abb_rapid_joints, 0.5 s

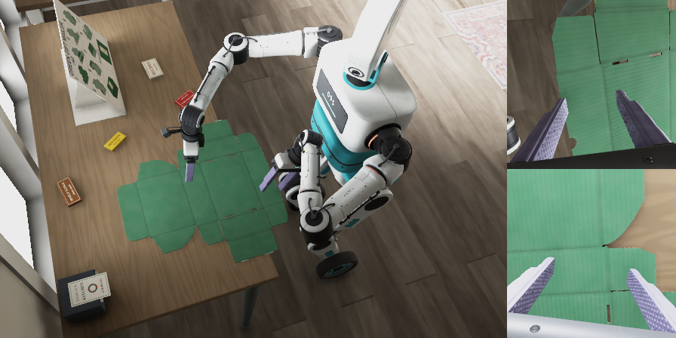R joints 85 19 -94 67 84 -77 -118, 592 -102 46, 12 4 -99, -21 -98 -6, 106. L joints 78 25 -100 137 50 -98 23, 335 72 50, 41 0 -91, 91 0 41, 70. Torso joints 339. Base. Camera 754 818 1514, -22 -48 -85, -94 33 6
T_ROB_R: MoveAbsJ [85.2,18.8,-93.6,67.3,83.9,-77.2,-118.4], vmax, fine, tool0;
T_ROB_R: g_MoveTo 105.9;
T_ROB_L: MoveAbsJ [78.3,24.7,-99.8,137.4,49.8,-98.0,23.0], vmax, fine, tool0;
T_ROB_L: g_MoveTo 70.5;
Set_torso [339.5];
Set_base [0.0,0.0,0.0];

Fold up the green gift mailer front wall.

T_ROB_R: MoveAbsJ [80.7,1.6,-93.7,41.9,85.5,-78.8,-138.9], vmax, fine, tool0;
T_ROB_R: g_MoveTo 110.2;
T_ROB_L: MoveAbsJ [73.6,16.0,-109.7,134.6,36.1,-101.1,31.3], vmax, fine, tool0;
Set_torso [341.9];
Set_base [-0.1,0.0,0.0];
